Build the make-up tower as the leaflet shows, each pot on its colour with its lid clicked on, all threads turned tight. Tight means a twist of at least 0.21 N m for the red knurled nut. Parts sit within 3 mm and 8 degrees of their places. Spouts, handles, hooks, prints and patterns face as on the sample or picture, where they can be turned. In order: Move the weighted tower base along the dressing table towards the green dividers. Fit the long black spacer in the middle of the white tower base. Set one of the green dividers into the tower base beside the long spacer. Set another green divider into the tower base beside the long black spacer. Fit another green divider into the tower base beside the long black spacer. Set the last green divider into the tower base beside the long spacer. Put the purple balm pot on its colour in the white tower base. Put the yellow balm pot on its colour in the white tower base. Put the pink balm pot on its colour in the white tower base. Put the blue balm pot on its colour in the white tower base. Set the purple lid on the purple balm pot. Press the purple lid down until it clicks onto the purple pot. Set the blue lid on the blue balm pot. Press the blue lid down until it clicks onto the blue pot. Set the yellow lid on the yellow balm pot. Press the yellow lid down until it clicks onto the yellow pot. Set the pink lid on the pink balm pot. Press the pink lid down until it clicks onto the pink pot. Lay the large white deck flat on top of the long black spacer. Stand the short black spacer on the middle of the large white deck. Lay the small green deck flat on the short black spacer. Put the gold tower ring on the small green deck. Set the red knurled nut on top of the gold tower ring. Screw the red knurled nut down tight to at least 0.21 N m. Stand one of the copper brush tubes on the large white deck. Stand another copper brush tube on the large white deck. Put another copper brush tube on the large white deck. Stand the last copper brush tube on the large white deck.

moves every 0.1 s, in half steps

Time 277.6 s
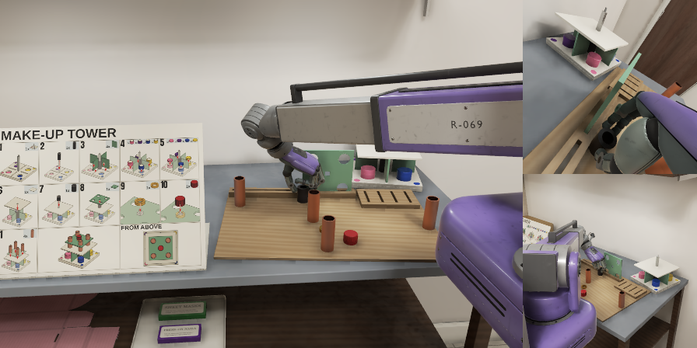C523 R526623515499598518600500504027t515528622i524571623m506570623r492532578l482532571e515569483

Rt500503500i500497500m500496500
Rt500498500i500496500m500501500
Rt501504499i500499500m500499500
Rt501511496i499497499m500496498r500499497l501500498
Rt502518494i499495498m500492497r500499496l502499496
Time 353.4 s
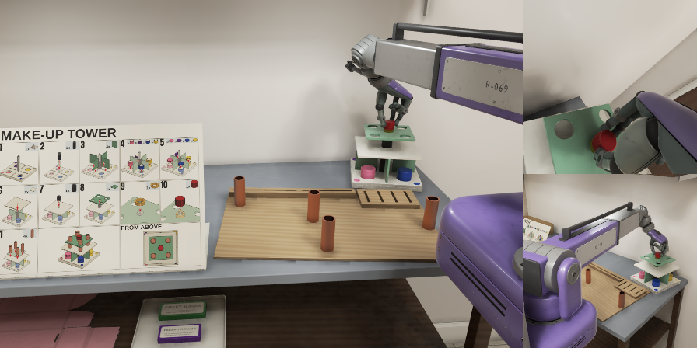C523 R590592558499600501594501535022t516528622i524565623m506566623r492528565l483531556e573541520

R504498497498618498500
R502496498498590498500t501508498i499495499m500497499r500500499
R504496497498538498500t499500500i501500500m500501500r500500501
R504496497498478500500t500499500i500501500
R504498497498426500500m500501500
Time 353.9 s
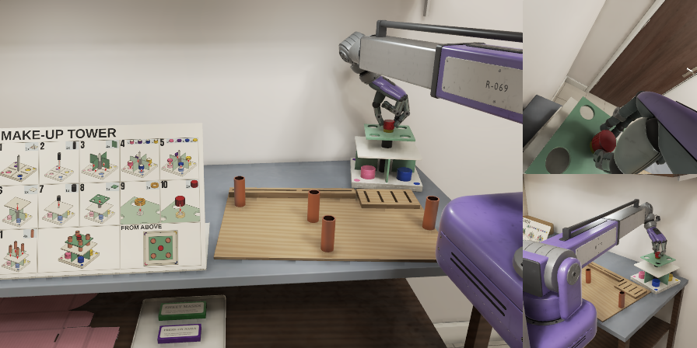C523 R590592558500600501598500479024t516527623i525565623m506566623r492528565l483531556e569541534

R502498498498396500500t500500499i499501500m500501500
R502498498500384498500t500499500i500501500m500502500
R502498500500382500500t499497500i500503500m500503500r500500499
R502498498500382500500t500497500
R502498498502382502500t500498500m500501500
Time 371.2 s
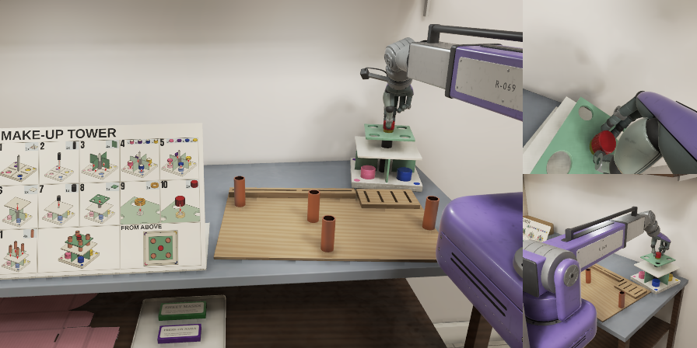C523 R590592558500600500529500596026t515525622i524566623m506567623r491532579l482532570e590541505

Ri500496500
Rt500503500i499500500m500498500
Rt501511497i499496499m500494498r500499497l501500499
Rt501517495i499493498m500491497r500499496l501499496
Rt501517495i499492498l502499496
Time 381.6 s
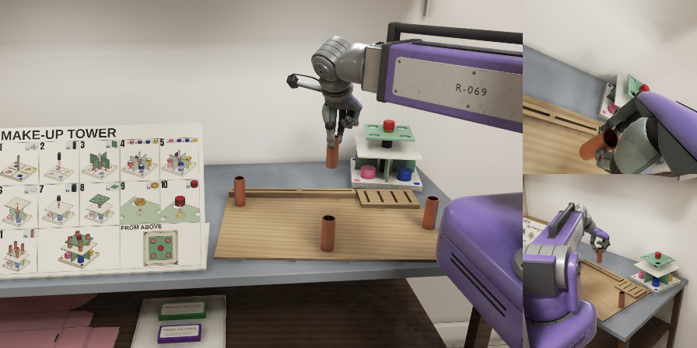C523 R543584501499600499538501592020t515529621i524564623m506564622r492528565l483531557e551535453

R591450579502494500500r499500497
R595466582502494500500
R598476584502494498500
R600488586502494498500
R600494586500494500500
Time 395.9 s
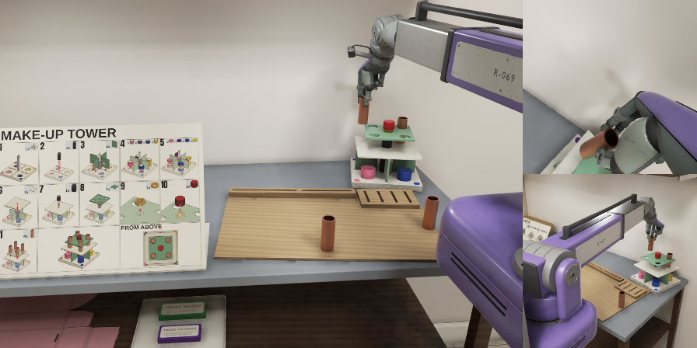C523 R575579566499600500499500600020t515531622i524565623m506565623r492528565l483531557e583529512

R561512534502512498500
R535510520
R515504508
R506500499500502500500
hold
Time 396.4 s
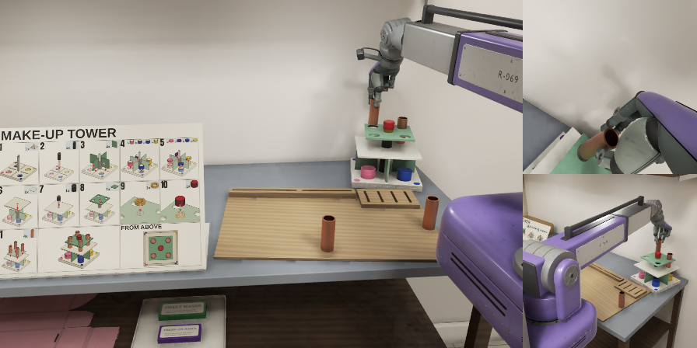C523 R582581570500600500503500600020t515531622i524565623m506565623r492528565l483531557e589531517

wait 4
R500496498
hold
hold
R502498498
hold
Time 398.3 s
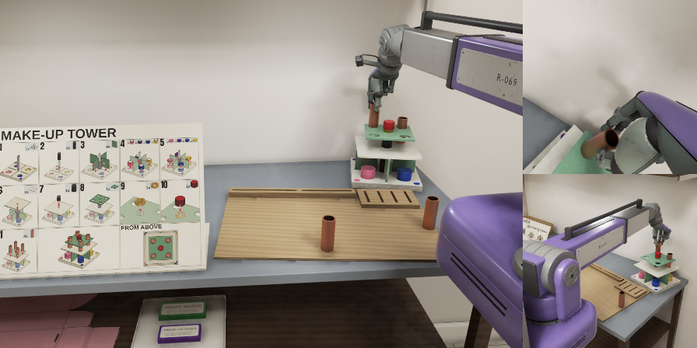C523 R582584569501600502503498600020t514530622i523564623m506565623r492528565l483531557e589535515

hold
R502508500t503519493
R502522500
R502536498
R502542498
R502534498
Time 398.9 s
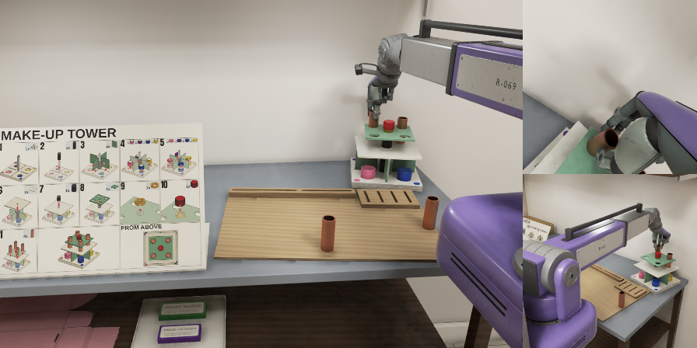C523 R582591569501600502503498600020t514530622i523565623m506565623r492528565l483531557e589540516

R502522498
R502508498
hold
R502498498
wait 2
Rt501510497i499495499m500495498r500500499l501500500
R502496498t500501500i500499500m500500501r500500501l500500501
Rt500499500i500501500m500501500r499500500l500500501
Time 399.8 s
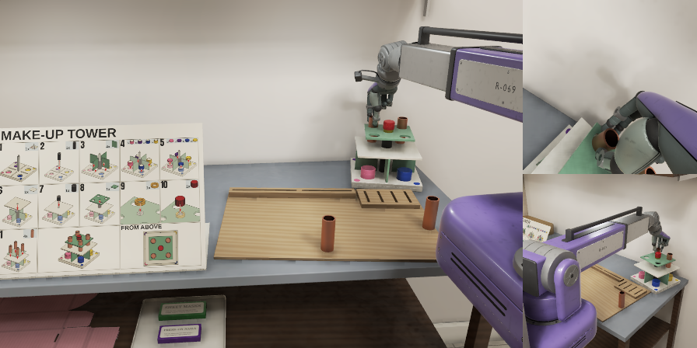C523 R582594569501600502503498600022t514529622i524566623m506566623r492528566l483531557e589543516

Rr500500499l500500501
Rt500499499i500501499m500501499r500500499l500500499
Ri500501500l500500499
Rt500495500i500505500m500505500r500500501l500500501
Rt500493500i500507500m500506500r500500504l500499505
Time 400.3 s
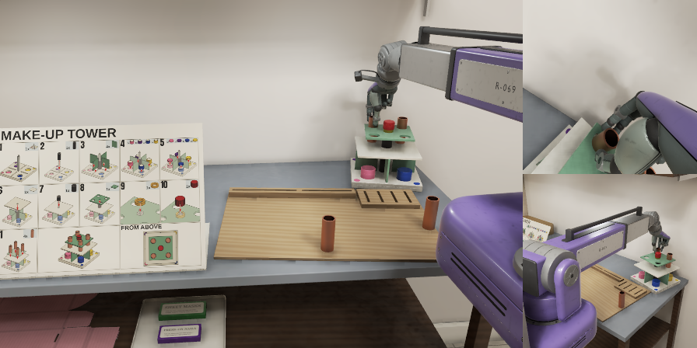C523 R582594569501600502503498600026t514527621i524568623m506568623r492528565l483531556e589543516

Rt501494500r499502509l500500510
Ri500503500l500500506
R502490500r500502506l500501504
R502478500r500501503l500502506
R502464498r500501504l500502506
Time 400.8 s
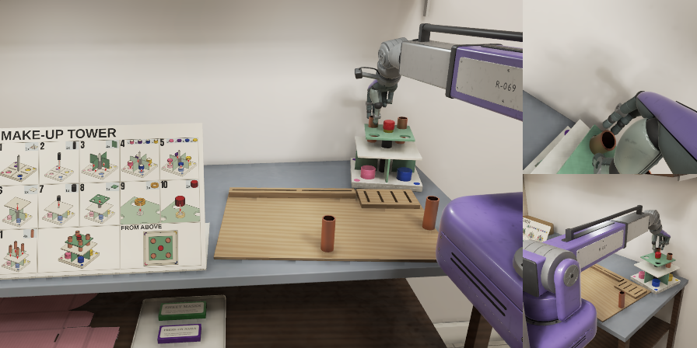C523 R582591569501600502503498600037t515521621i524573623m506573623r492531576l483532567e589541516

R502456498
R499458494t500499500i500502500m500502500
R497470490500502500500l500500502
R490484471500508500500
R481492444500516500500
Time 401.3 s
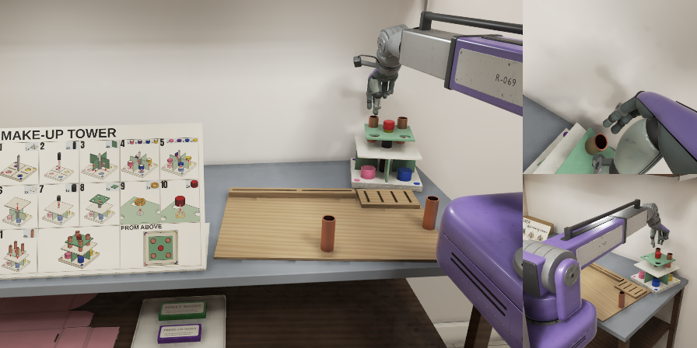C523 R580584566501600502507498600040t515521621i524575623m506575623r491531579l482532570e587535513

R467494416500524500500t500499501
R456494395500532500500
R452496383500536502500
R452498379500536502500
R452498379498536500500
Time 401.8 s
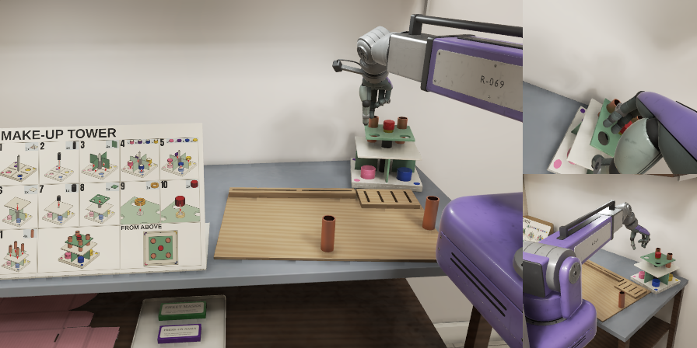C523 R569584539501600502535497594041t515520622i524575623m506575623r491531579l482532570e573534489

R450498377498538500500
R450498377498538500500
R450498377498538502500
R450500377498536502500
R450502379498536500500
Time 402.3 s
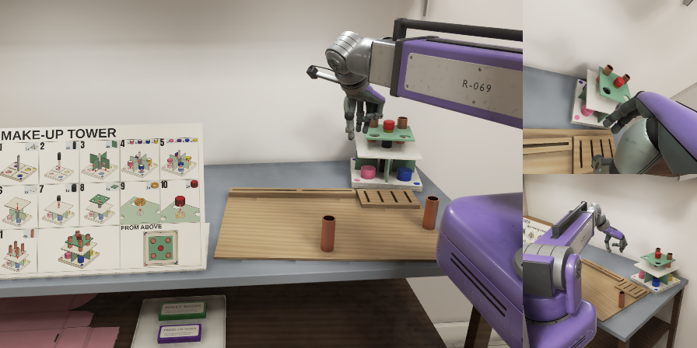C523 R557584511500600502561498579041t515520622i524575623m506575623r491531579l482532570e557534464

R450506379496536501500
R450508379496538501500
R452516379496538503500
R450524379496536503500
R452534383496536501500
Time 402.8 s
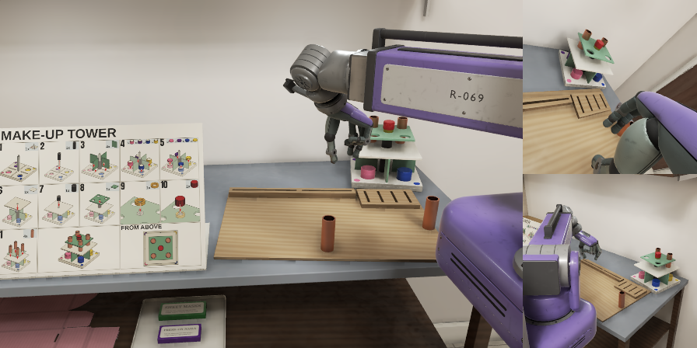C523 R543588478500600502585499553041t515520622i524575623m506575623r491531579l482532570e542537444

R453546389496534501500
R459562402496530501500
R468580424496524501500
R481578450496516501500
R491560475
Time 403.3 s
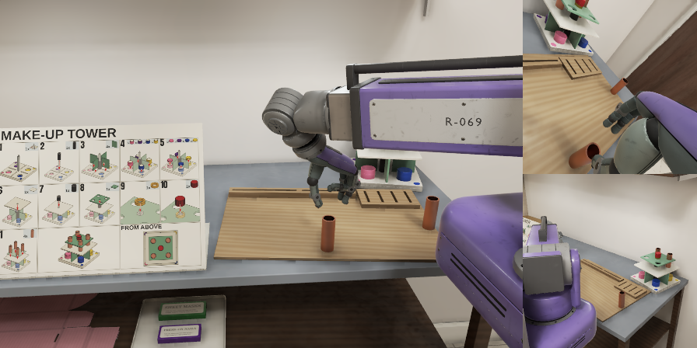C523 R535603459501600501594499535041t515520622i524575623m506575623r491531579l482532570e531550431

R497534490
R500514498498500502500
hold
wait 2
R502500500
hold
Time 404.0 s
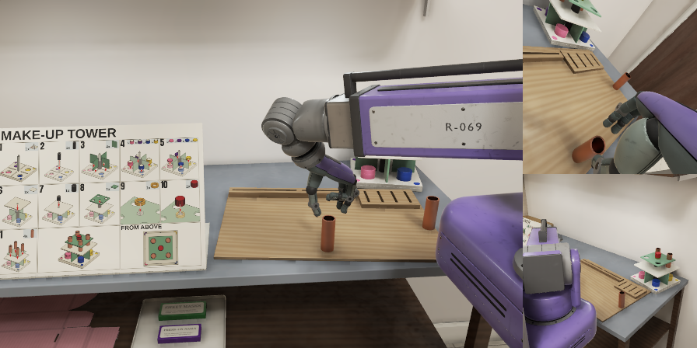C523 R535608458500600500594500534041t515520622i524575623m506575623r491531579l482532570e531553431

R502502502
hold
hold
hold
R502506500
R502516500
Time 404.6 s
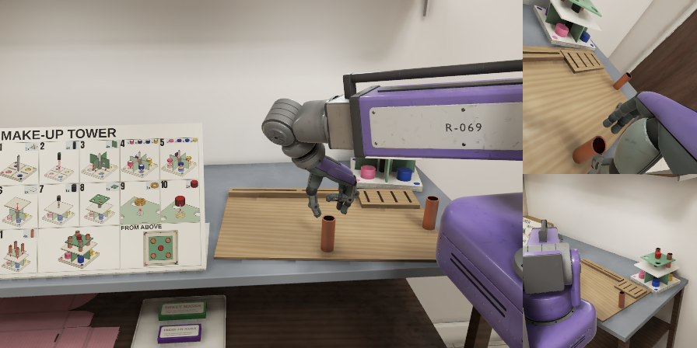C523 R535608458500600500594500534041t515520622i524575623m506575623r491531579l482532570e531554431

R502528500
R502532500t500502500i500499500m500499500
R502528500t500506500i500496500m500496500
R502520500
Rt500505500i500496500m500496500
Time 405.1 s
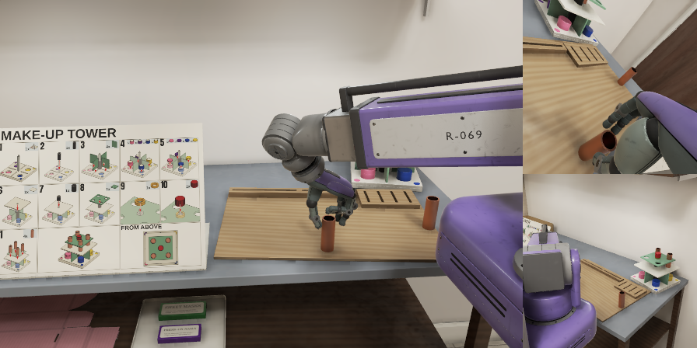C523 R535616458500600500594500534034t515524622i524572623m506572623r491531579l482532570e531560431

Rt500505500i500496500m500496500
R502498500t500505500i500496500m500496500
Rt500505500i500496500m500496500
Rt500505499i500496500m500496500
Rt500500499i500496500m500496500
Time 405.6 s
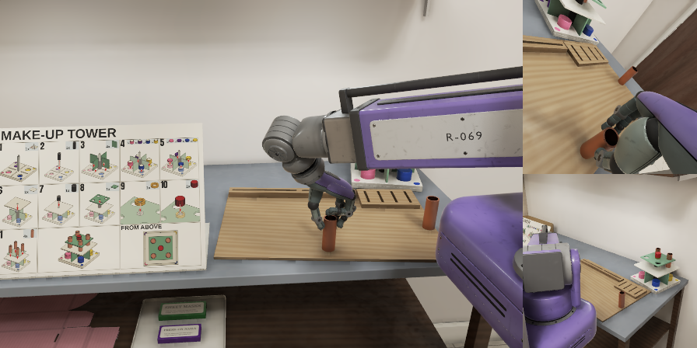C523 R535616458500600500594500534023t515529622i524567623m506567623r491531579l482532570e531560431

Rt500504499i500499500m500499500r500500499
Rt501513496i499496499m500496498r500499496l500500498
Rt502521493i499493498m500493497l501499496
Rt502522492i498490498m500490496r500499496
Ri498489497m500489496r500499496l502499496
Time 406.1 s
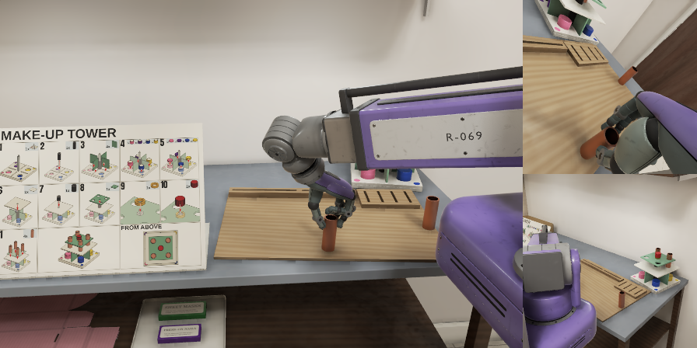C523 R535616458500600500594500534020t515532621i524567623m506567623r491531576l483531567e531560431

R502492500t502519493r500499496l502500496
R502478500r500499496l501500496
R502456502r500499496l501499496
R504432503r500499496l500499496
R510408517500494500500
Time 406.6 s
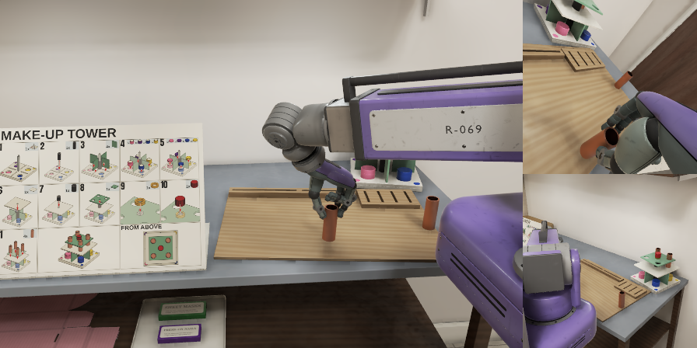C523 R535608458500600500594500534020t515532622i523566623m506566623r492529571l484530561e531553431

R519392534500488500500r500499496l500500497
R530390557500480500500r500499496
R541400579500472500500
R549422596500466500500r500500496l500501499
R555440610502462500500
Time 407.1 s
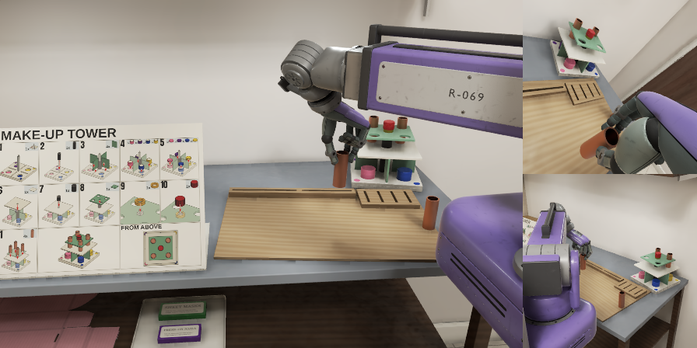C523 R542583474499600499586501552020t515532622i523566623m506566623r492528566l483530557e540533440

R558460617502458500500
R560474621502458500500
R562484623502456500500
R563492625504456499500
R563498625504456499500
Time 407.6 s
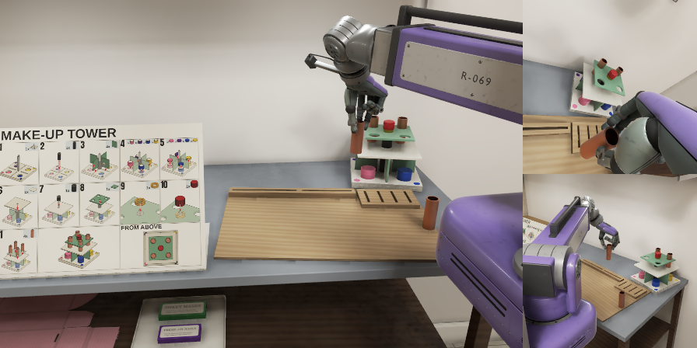C523 R557577504500600498561501579020t515532622i523566623m506566623r492528565l483531556e557528459

R560500623504456499500
R562502623504456499500
R563502625502456500500
R560506619502458500500
R557510610502462502500
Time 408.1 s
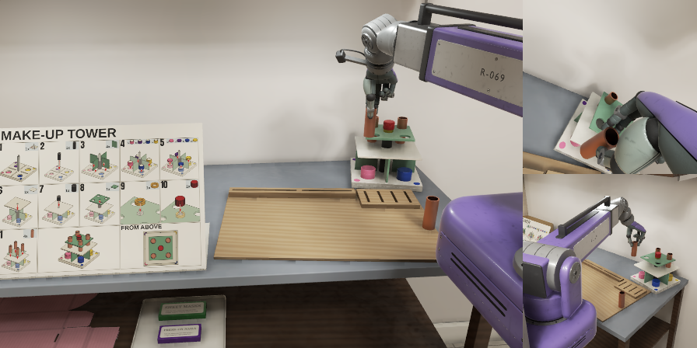C523 R571578535500600498528501596020t515532622i523566623m506566623r492528565l483531556e575529484

R548514589504468501500
R532514558504478501500
R518512530502488500500
R508506511
hold
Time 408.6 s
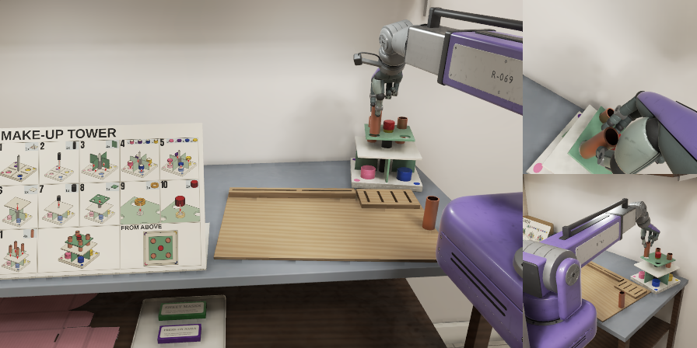C523 R578581548500600499511501599020t515532622i523566623m506566623r492528565l483531556e585532496

R502498500
hold
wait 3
R501496496t504519493i499490498m499489496r500501498
hold
hold
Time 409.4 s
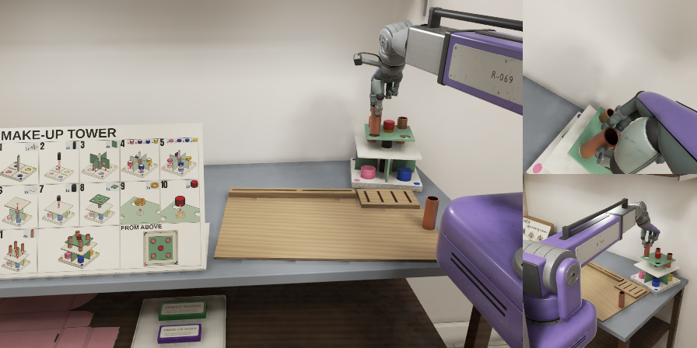C523 R578581548500600500511500599020t516532622i524567623m506566623r492529564l483531556e585531496

hold
R502498500
R502498500504500501500t501519493
R502500502506500501500
R502504500
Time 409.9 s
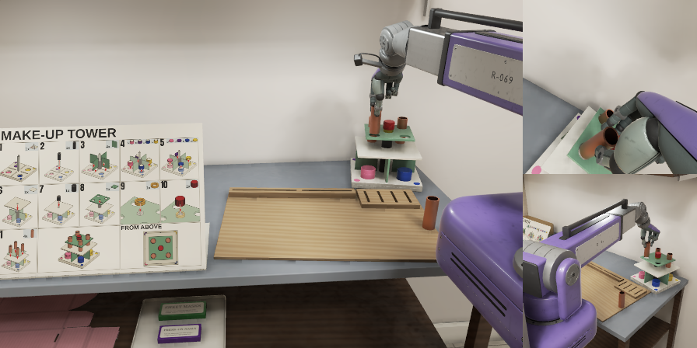C523 R578581549500600502511498599020t517532622i524567623m505565622r492529564l483531556e585532495

R502508500
R502510498
R502510498
R502508498
R502504500
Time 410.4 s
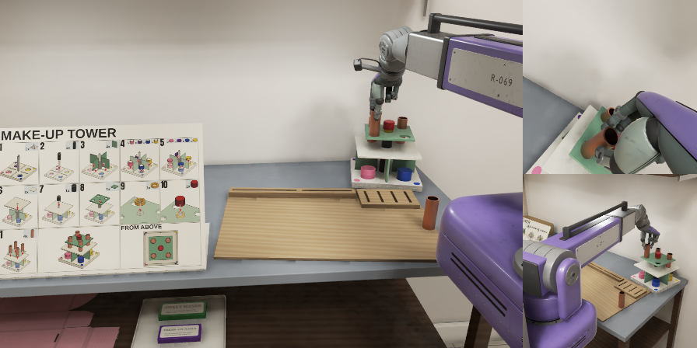C523 R578584549500600502511498599020t516532622i524567623m505565622r492529564l483531556e585535495

hold
Rt500519493
hold
R502498498
R502506498
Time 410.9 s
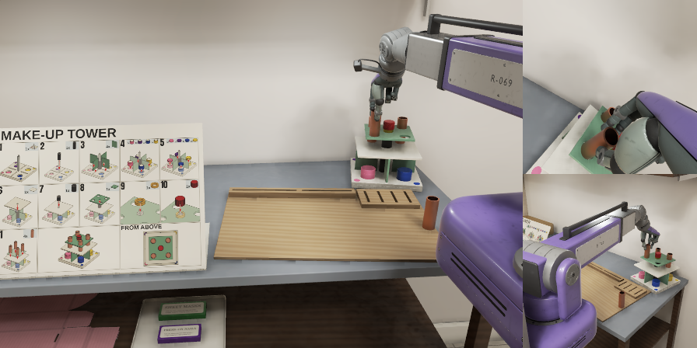C523 R578584549500600502511498599019t515532622i524566623m505565622r492529564l483531556e585535495

R502516498
R502530498
R502540498
R502538498
R502526500
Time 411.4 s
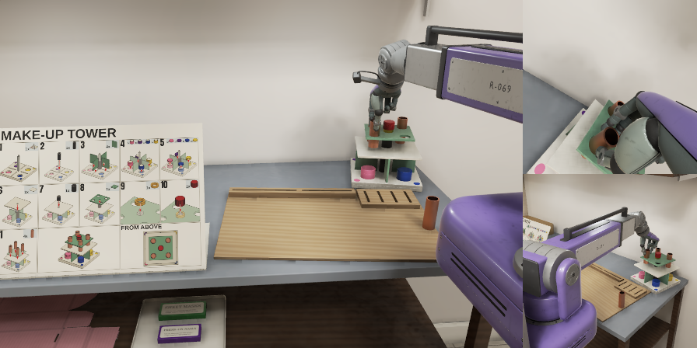C523 R578592549500600502511498599019t515532622i524566623m505565622r492529564l483531556e585541495

R502514500
hold
hold
hold
Rt501518493m500491496
R502496498t500509497i499495499m500496498r500500499
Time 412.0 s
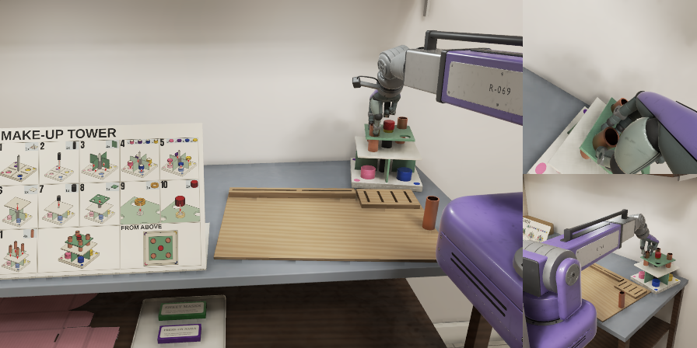C523 R578594549500600502511498599020t515532622i524566623m505565622r492529564l483531556e585543495

Rt500499500i500501500m500499500r500499500l500500499
R502496498m500501500r499500500l499500500
Ri500501500r500501500l500500501
Rt501500500i500501500m500501500r500501500l500500501
Rt500499500i500502500m500501500l501500500
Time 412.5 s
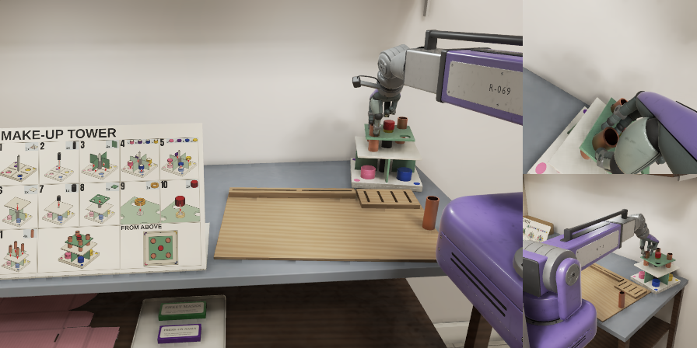C523 R578594549500600502511498599024t515529622i524568623m505567623r492529565l482531556e585543495

Rt500494500i500505500m500505500r500500501l501500501
Rt500491500i500507500m500507500r500500507l501499505
Rt500493500m501506500r499501506l500499508
Ri500502500m501503500l500500506
R502492498r499501503l500501504
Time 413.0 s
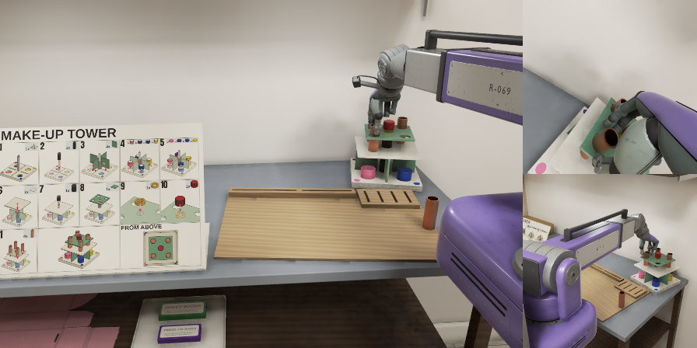C523 R578594549500600502511498599038t515521622i524575623m506574623r492530571l483530563e585543495

R502480498r500501503l500502508
R502466500r500501503
R502456500r500501503
R503456496500502500500t500499500m500501500r500500502
R505468489500506500500r500500502l500501502
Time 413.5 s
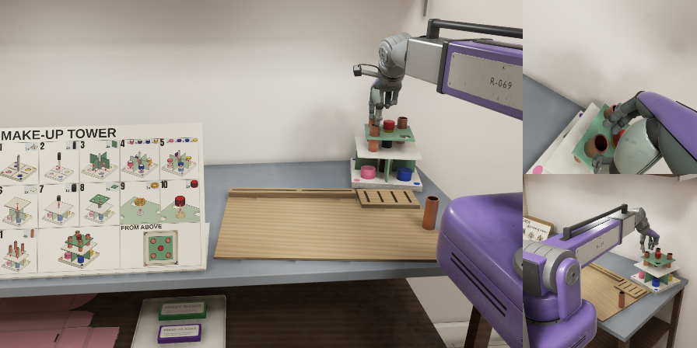C523 R578586549500600502512498599039t515521622i524575623m506574623r491532577l482532569e585536495

R507482477500516500500
R512492456500534502500
R520494435500552502500
R524496418498564500500
R524496408498570500500
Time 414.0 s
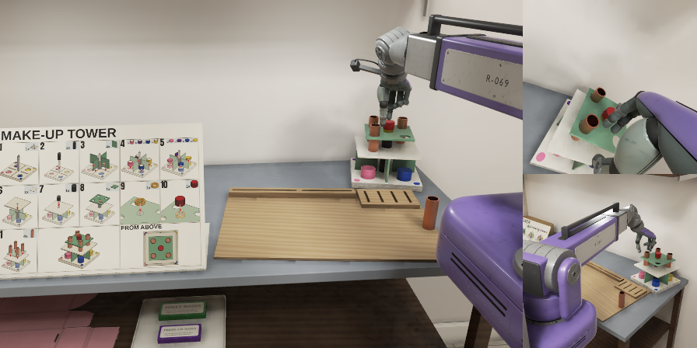C523 R582584537499600502544498590040t515520622i524575623m506575623r491532578l482532570e581534485

R524498406498572500500
R526498408498574500500
R526498408498574500500
R526500408498574500500
R526502406496574501500
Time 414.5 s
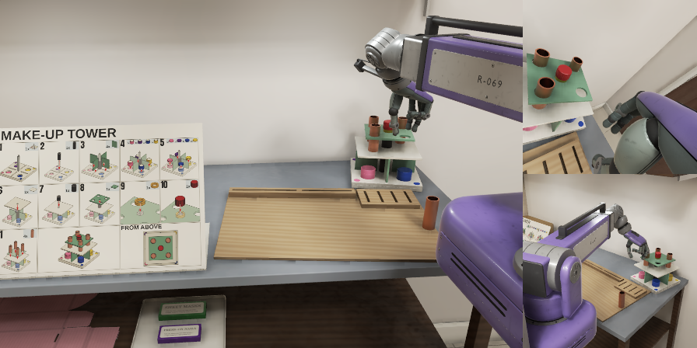C523 R588584513499600503589499546040t515520622i524574623m506575623r491532578l482532570e575534472

R526508408496574501500
R526516408496574501500
R526526408496574501500
R524542408496572501500
R523564412496568501500
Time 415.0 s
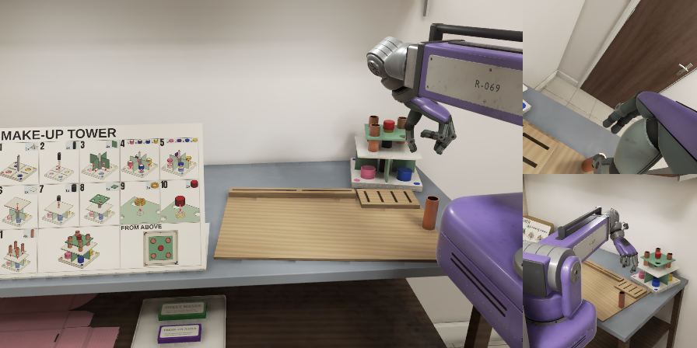C523 R593588492500600502600501491040t515520622i524574623m506575623r491532578l482532570e576538467

R519584431496554501500
R514586454496536501500
R509570477496520501500
R503544492
R502518498
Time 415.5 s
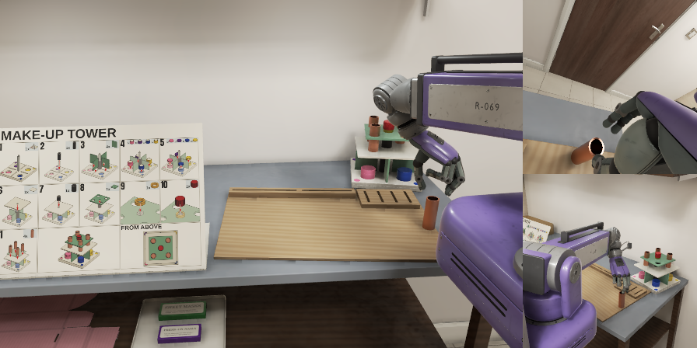C523 R596606480500600500590500457040t515520622i524574623m506575623r491532578l482532570e579553465

hold
hold
hold
R502508500
R502520500
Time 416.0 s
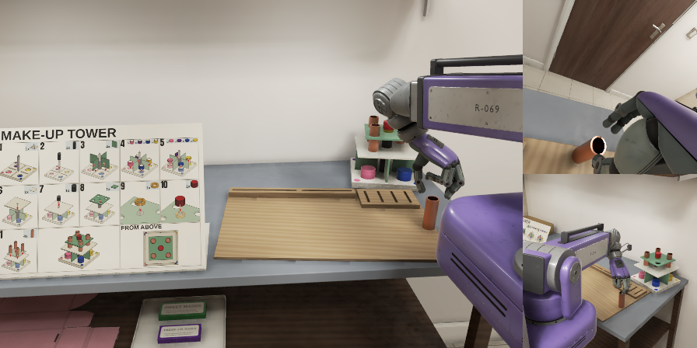C523 R596609479500600500590500457040t515520622i524574623m506575623r491532578l482532570e579553465

R502530500
R500532500t500502500i500499500m500498500
R500528500t500506500i500496500m500495500
R502520498
R502510498t500505500i500496500m500495500
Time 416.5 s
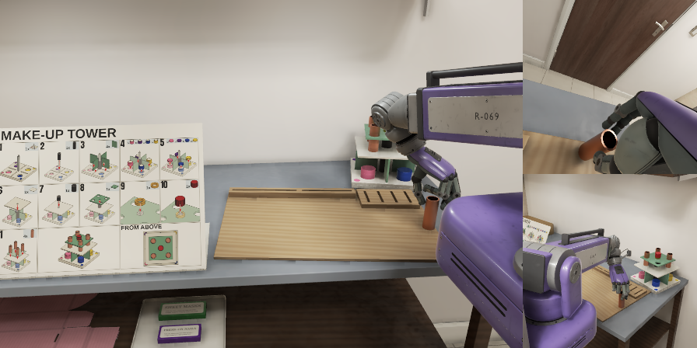C523 R596615479500600500590500457032t515525622i524572623m506571623r491532578l482532570e579559465

Rt500504500i500496500m500495500
Rt500504500i500495500m500495500
Rt500504500m500495500
Rt500505500i500495500m500495500
Rt500500499i499500500m500495500
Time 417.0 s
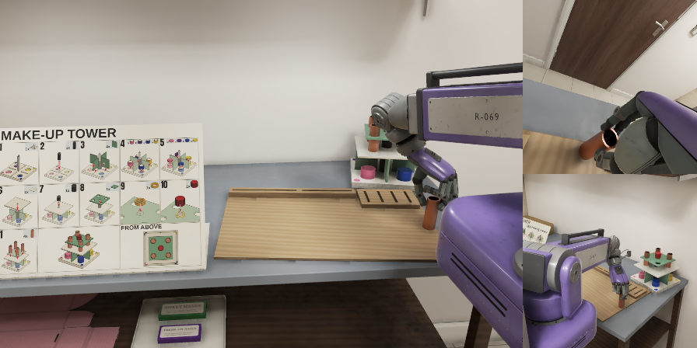C523 R596616479500600500590500457023t515528623i524566623m506565623r491532578l482532570e579560465

Rt501508497i499496499m500497498r500499498l501500499
Rt502517494i499493498m500494497r500499496l501499496
Rl502499496
Rt501515495r500499496l502499496
Ri498492498r500499496l502500496
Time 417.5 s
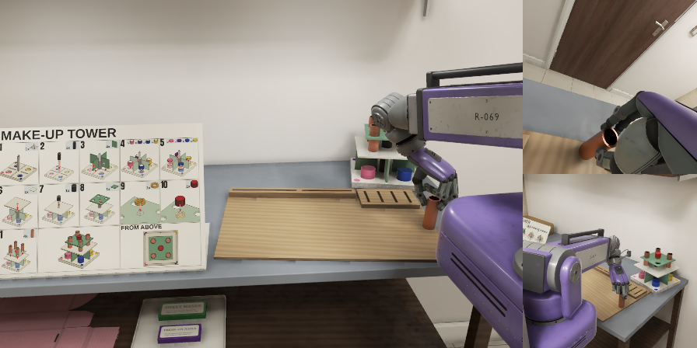C523 R596616479500600500590500457020t516530622i524566623m506564623r492530575l483531566e579560465

R502492500t501515495m499493497r500499496l501499496
R502478500r500499496l501499496
R502456502t501516495i499491498r500499496l500499496
R502434502r500499496
R503412510502496500500t501517494r500499496l500500497
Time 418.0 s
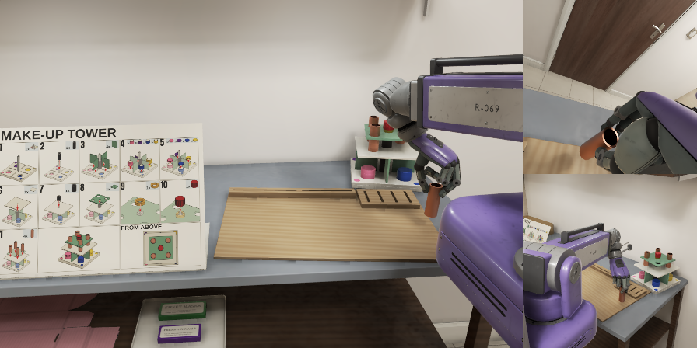C523 R596606480500600500590500457020t515530622i524566623m505564622r492529569l483530560e579553465

R503392524500488500500t501518493i498490498m500491497r500499496
R504384546500478500500t501520493i498489498r500500496l501501498
R503394570500468500500r500500496
R504414594502458500500t501519493m500490496l500501499
R505436614502448500500r500500497
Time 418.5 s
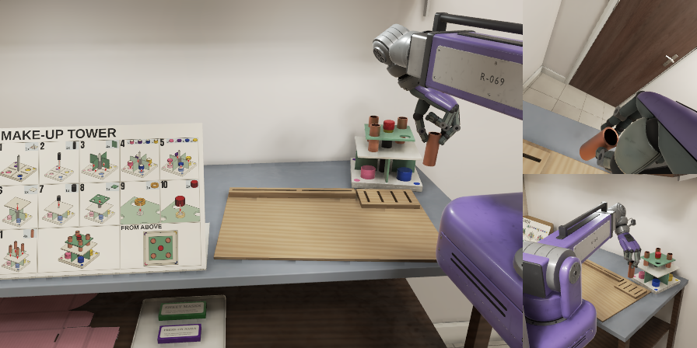C523 R597581496499600500598501481020t515531622i524566623m505564623r492528565l483531556e578533473

R506460626502442500500
R507480632502438498500
R507494634502436498500
R505502634502436500500
R507506628502440500500
